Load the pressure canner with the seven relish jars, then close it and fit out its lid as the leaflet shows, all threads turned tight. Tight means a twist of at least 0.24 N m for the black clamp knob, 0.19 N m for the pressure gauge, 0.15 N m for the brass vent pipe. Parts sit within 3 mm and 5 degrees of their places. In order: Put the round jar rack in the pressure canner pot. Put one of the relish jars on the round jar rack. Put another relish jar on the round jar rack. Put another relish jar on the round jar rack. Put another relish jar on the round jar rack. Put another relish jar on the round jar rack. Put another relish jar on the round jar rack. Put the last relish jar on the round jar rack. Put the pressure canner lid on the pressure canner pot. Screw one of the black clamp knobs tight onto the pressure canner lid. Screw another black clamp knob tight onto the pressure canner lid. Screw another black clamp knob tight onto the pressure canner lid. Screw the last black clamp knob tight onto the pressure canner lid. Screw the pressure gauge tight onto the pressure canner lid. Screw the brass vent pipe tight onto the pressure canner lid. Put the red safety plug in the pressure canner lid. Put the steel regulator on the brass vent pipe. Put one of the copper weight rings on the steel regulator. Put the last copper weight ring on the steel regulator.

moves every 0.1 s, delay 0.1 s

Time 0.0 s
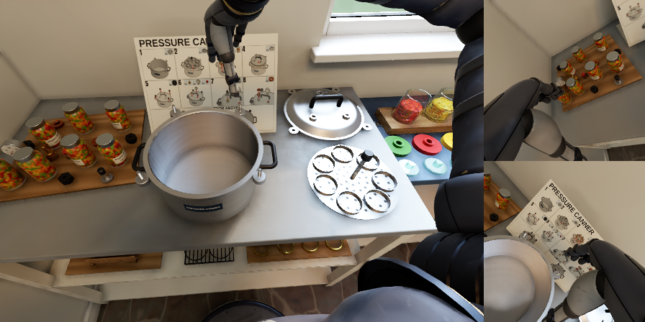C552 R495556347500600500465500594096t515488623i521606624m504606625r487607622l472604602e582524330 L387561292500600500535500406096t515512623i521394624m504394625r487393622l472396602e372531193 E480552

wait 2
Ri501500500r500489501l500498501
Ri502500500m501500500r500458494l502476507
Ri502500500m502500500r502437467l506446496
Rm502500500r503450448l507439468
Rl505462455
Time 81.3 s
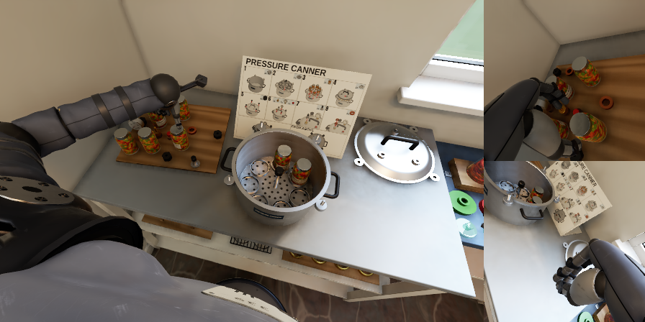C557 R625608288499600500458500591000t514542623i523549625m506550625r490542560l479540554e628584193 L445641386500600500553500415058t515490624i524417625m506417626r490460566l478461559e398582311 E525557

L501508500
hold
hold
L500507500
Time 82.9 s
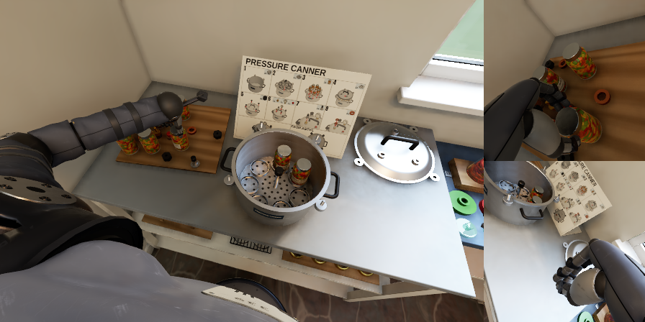C557 R625608288499600500458500591000t514542623i523549625m506550625r490542560l479540554e628584193 L445652386500600500553500415043t515484625i523425625m506425626r490460566l478461559e400587310 E525557

Lt500496500i500505500m500501499
Lt500499500i500501500m500502499
Lt500489498i500504499m500507498r500500499l501500499
Lt501478495i499510498m500512496r500500497l501500497
L500499500t502471492i499514497m500515495
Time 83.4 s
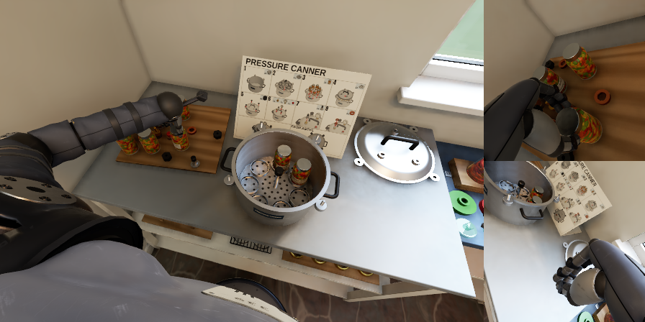C557 R625608288499600500458500591000t514542623i523549625m506550625r490542560l479540554e628584193 L445652386500600500553500415040t515482624i524427625m506427626r490460565l479461559e400587310 E525557

L500490500r500500497
L501478500t502471492i498515497m499517495r500500497l501500498
L504461499501501500500l501499498e493482505
L509448496500503500500r500500497l500499498
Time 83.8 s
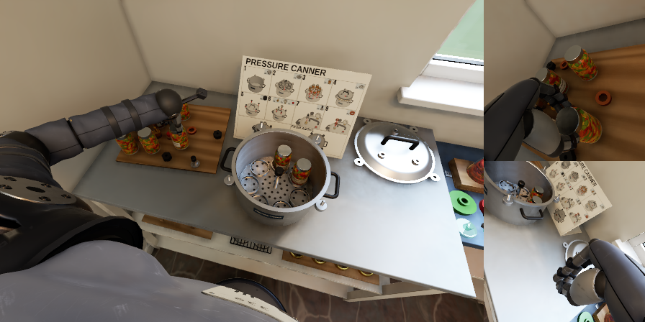C557 R625608287499600500458500591000t514542623i523549625m506550625r490542560l479540554e628584192 L445648386500600500553500415038t516481624i524428625m506427625r490460562l479461556e399585310 E525557

L521444492500507500500
L534449488500511500500m500516495r500499497l500500498
L546461484500514500500
L555473481499517500500l500499498
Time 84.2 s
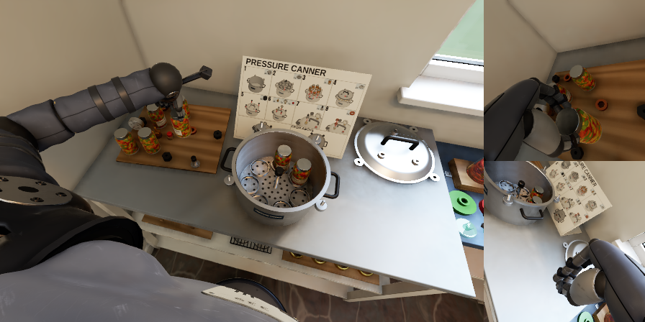C557 R625608288499600500458500591000t514542623i523549625m506550625r490542560l479540554e628584193 L456625382500600501542500409038t516481624i524428626m505428626r490460558l479460553e400580315 E525557

L559481479499519500500
L560483479500519500500r500499499l500499499e529511518
L560483478500519500500e532510519
L559483477500519500500e535510518
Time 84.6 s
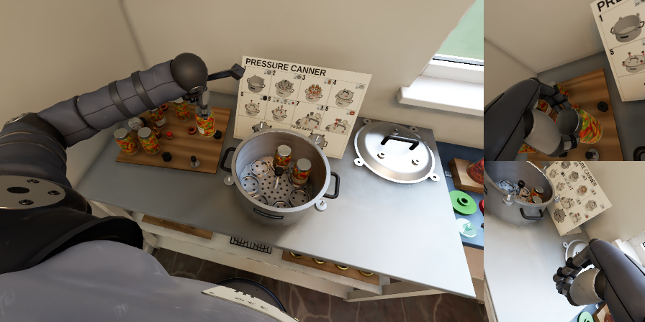C557 R625609287499600500458500591000t514542623i523549625m506550625r490542560l479540554e628584192 L478618375500600500520500402038t516481624i524428626m505428626r490459557l478459552e408584320 E525557

L559484475500519500500r499499499l500500499e537509517
L558486473500519499500e539507516
L557487470500520499500e539506514
L555488467500520500500e541505512
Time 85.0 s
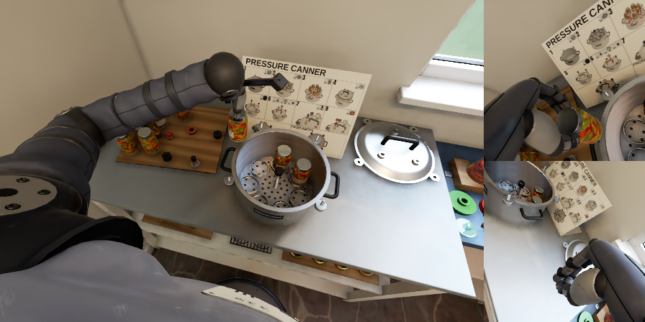C557 R625608288499600500458500591000t514542623i523549625m506550625r490542560l479540554e628584193 L503611364500600500492500400038t516481624i524428626m505428626r490458556l478458551e424587328 E525557

L554489465500519500500e542504510
L553491462499519500500e543504507
L551493460499520499500e542503505
L550496460500519499500e541503502
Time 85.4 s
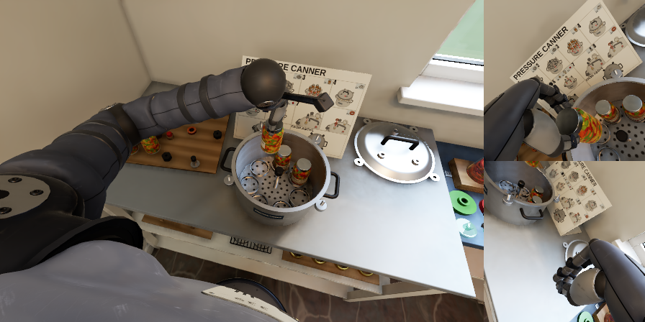C557 R625609288499600500458500591000t514542623i523549625m506550625r490542560l479540554e628584193 L529607348500600500460500408038t516481624i524428626m505428626r489458556l478458551e447590333 E525557

L546510463500518500500e536507497
L540526467500516500500e527513492
L527545477499511499500e510520487
L515556487499506499500e497523484
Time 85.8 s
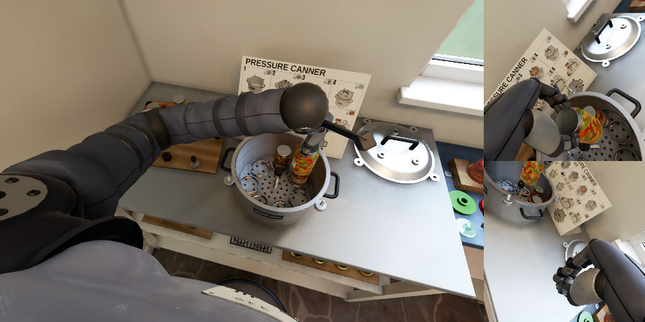C557 R625609288499600500458500591000t514542623i523549625m506550625r490542560l479540554e627584193 L548614333499600500439500421038t516481624i524428626m505428626r489458556l478458551e458594330 E525557

L504560496e489522484
L499556499e488519485
L498543501
L499528500
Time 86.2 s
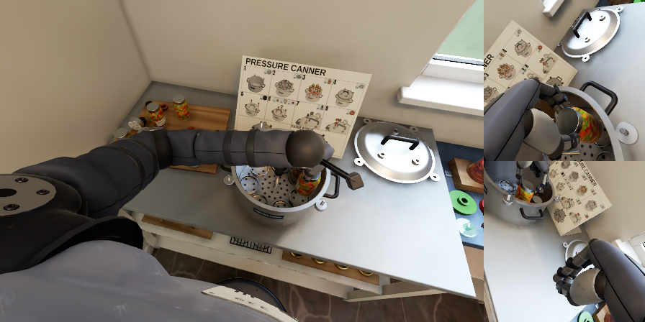C557 R625608287499600500458500591000t514542623i523549625m506550625r490542560l479540554e628584192 L550638331500600499436499423038t516481624i524428626m505428626r489458556l478458551e455603324 E525557

L499513500
hold
hold
hold
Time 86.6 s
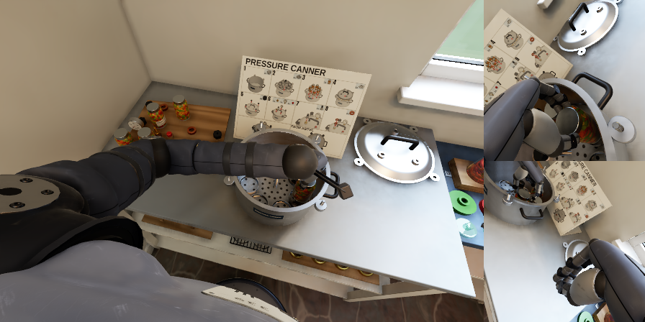C557 R625609288499600500458500591000t514542623i523549625m506550625r490542560l479540554e627584193 L550643331500600499436499423038t516481624i524428626m505428626r489458556l478458551e454604323 E525557

L500506500501500500500
L500513500t500471492r500499500
L500516500501500501500
L500514500
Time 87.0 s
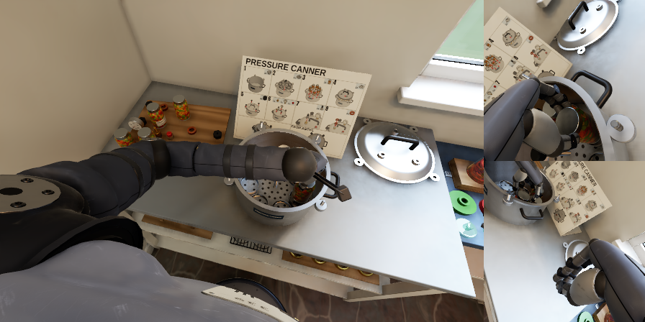C557 R625609288499600500458500591000t514542623i523549625m506550625r490542560l479540554e627584193 L550647331500600500436500423038t515481624i524428626m505428626r490457556l478458551e454605321 E525557

L500512500
L500510500
L500505500
hold
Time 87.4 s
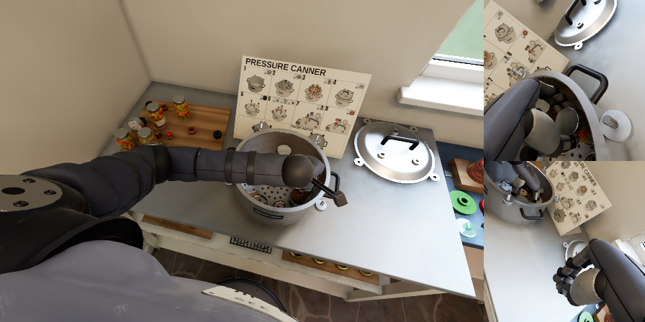C557 R625608288499600500458500591000t514542623i523549625m506550625r490542560l479540554e627584193 L550652331499600501436500423038t515481624i524428626m505428626r490457556l478458551e454607320 E525557

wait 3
L499500500t502478495i499511497m501512496
Lt500492499i500504499m500504499
L500501500t500501500i500499500m500499500
Lt500502500i500498500m499498500
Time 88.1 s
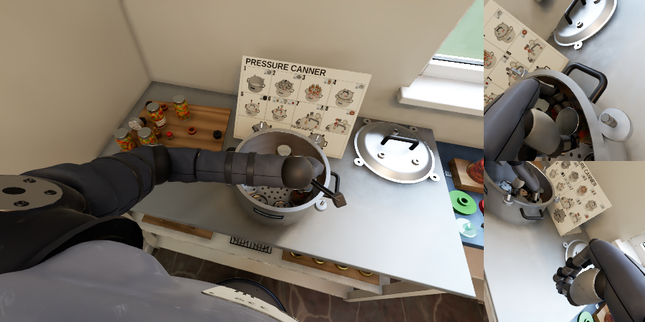C557 R625608288499600500458500591000t514542623i523549625m506550625r490542560l479540554e628584193 L550652331499600501436500423040t515482625i524428625m506427626r490457556l478458551e454607320 E525557

Lt500503500i499497500m500497500
Lt500503500i500496500m500496500
Lt500508500i500490500m500490500r500502503l501501504
Lt500505500i500492500m500492499r500502506l500501503
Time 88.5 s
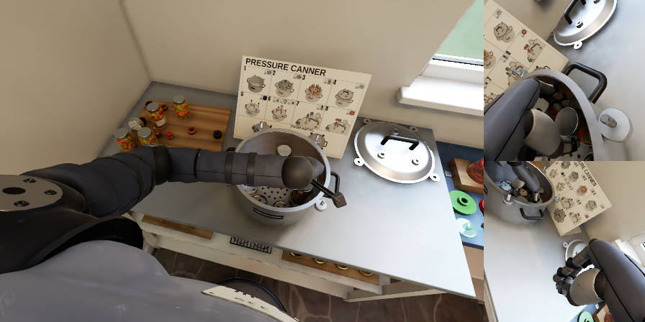C557 R625608288499600500458500591000t514542623i523549625m506550625r490542560l479540554e628584193 L550652331499600501436500423048t515486625i524423626m506423626r490457556l478458551e454607320 E525557

Lr500501504l501502506
Lm501499499r500500502l500501503
Lr500500502l500500503
Ll500500502
